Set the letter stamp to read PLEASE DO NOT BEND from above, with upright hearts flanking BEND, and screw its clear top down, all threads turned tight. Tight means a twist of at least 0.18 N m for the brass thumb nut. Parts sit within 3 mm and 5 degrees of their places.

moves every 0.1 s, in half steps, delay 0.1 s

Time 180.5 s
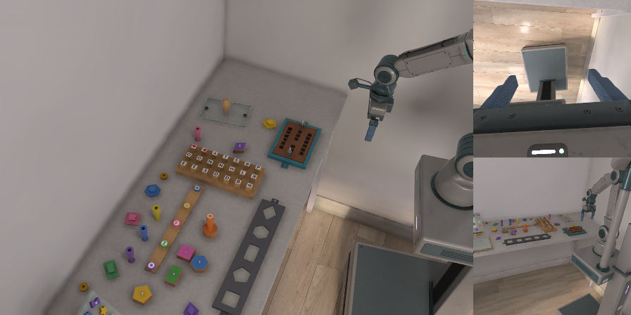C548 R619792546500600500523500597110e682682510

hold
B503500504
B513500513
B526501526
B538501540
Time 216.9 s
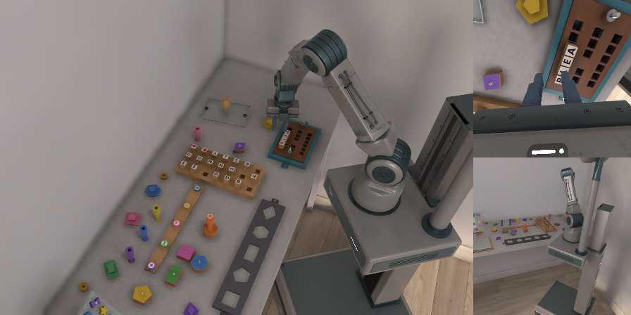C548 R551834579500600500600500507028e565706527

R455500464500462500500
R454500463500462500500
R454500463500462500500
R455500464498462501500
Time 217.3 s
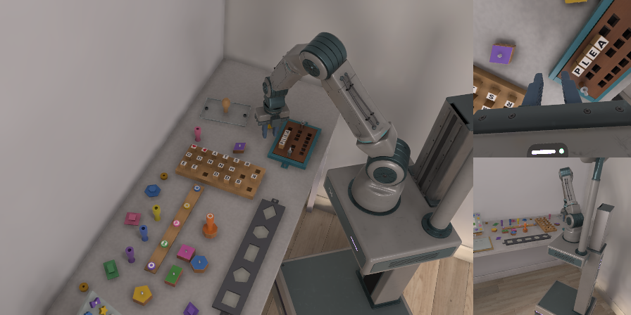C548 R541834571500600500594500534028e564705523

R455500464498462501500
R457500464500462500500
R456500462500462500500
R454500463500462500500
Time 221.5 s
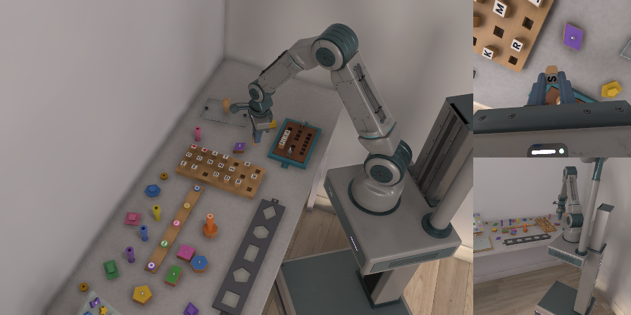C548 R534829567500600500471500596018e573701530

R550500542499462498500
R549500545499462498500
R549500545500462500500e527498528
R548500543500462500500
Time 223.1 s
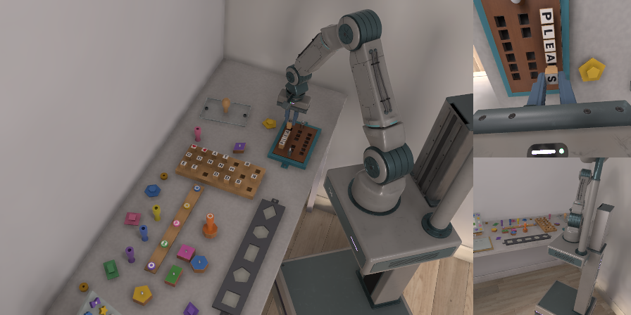C548 R564836593500600500407500538018e592705553

hold
R500508500
R501518502
R502528504
R501534502
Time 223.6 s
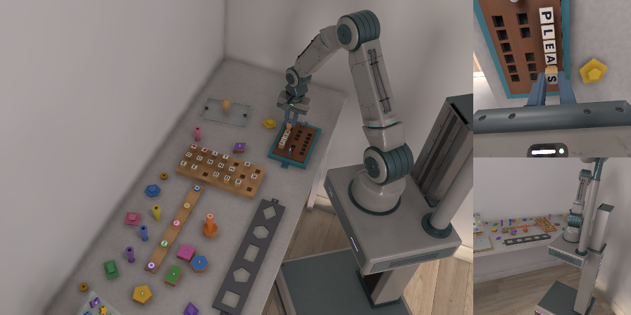C548 R564840594500600500407500538018e591707555

R502530499
R500524500
R500520500
R500516500
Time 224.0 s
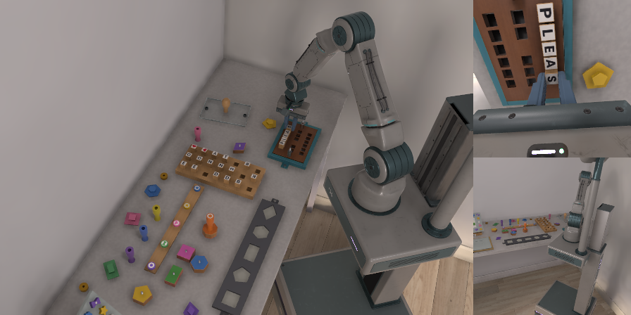C548 R564846594500600500407500538018e590710559

R500508500
hold
hold
R500502500500500500510
hold
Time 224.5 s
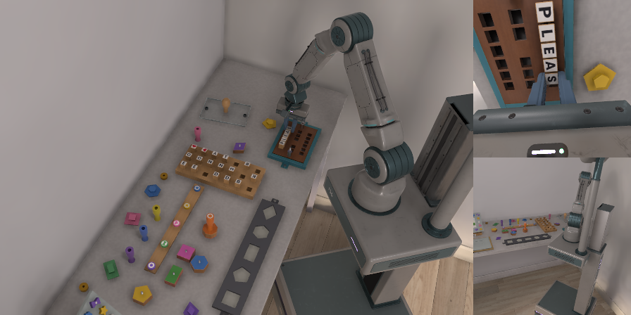C548 R564846594500600500407500538018e589711559

hold
hold
R500494500
R500482500
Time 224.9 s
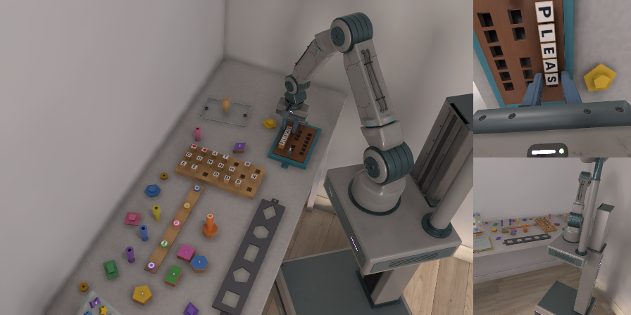C548 R564846594500600500407500538028e589711559

R494464496500506500500
R485444489500516500500
R467444477500526500500
R444458464500534500500
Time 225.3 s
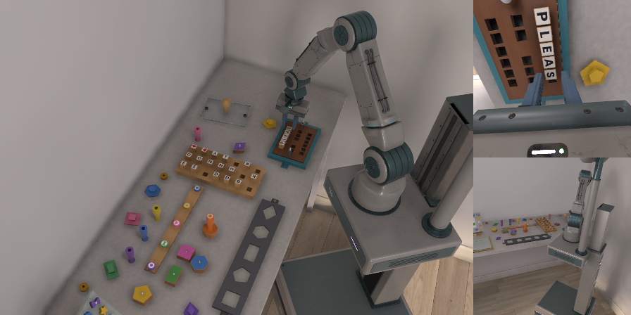C548 R561836592500600500412500547028e590705552

R428478456500538500500
R420492453500540500500
R419498451500538500500
R419500451500538500500
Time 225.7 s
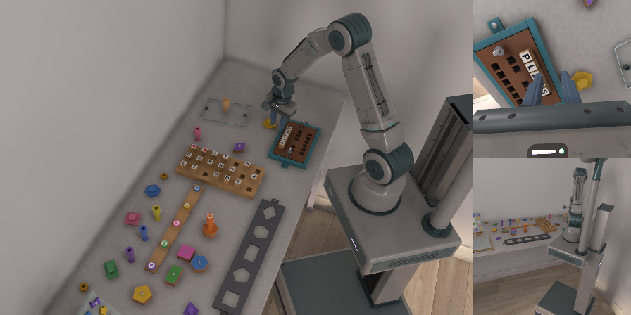C548 R545834582500600500429500570028e580704543

R421500450500538500500
R421500450500538500500
R419500451500538500500
R421500450500540500500
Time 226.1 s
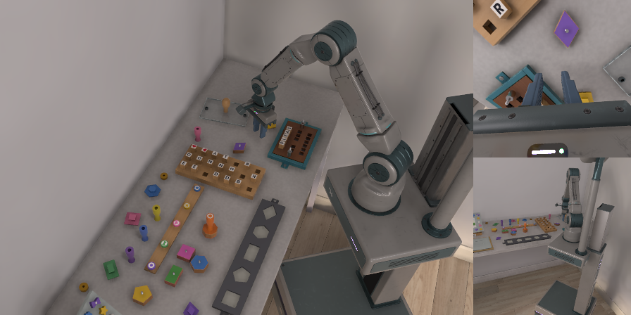C548 R530833573500600500448500585028e569706535

R421500450500538500500
R422500452500538500500
R420500453501538502500e454522450
R421500450501538502500e454524450
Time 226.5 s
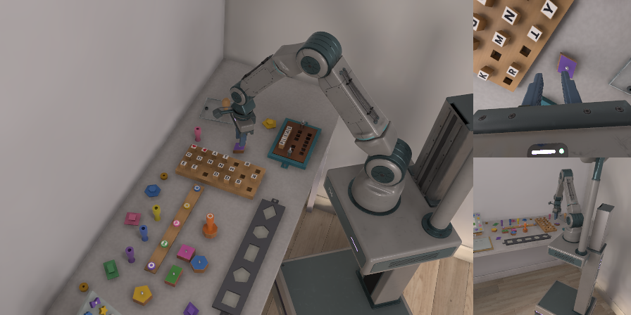C548 R513833562500600500474500597028e559710526

R420500448500538500500
R421500450500538500500
R422500452500538500500
R421502450501540502500
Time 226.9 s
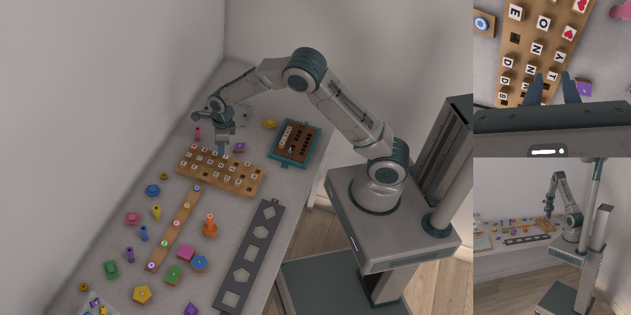C548 R496833552500600500502500600028e550716516

R425508455501538502500
R431520457500536500500
R448526469500528500500
R473528483500520500500
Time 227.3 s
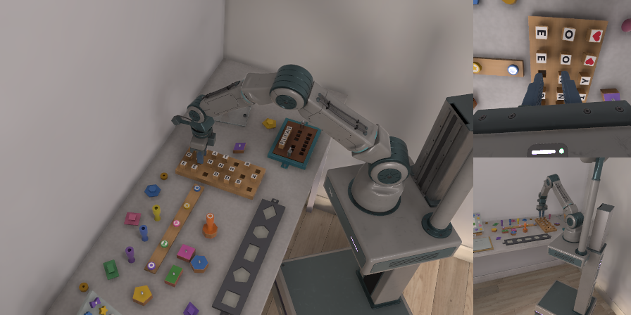C548 R481836542500600500529500596028e542725509

R492520497501512502500
hold
hold
R502500499
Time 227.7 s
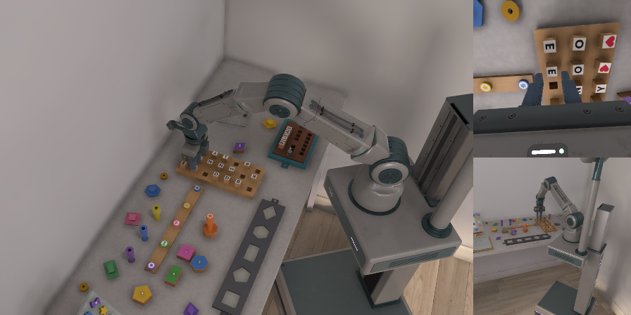C548 R479840541500600500535500593028e541727509

hold
R500506500
R498518501
R498528501
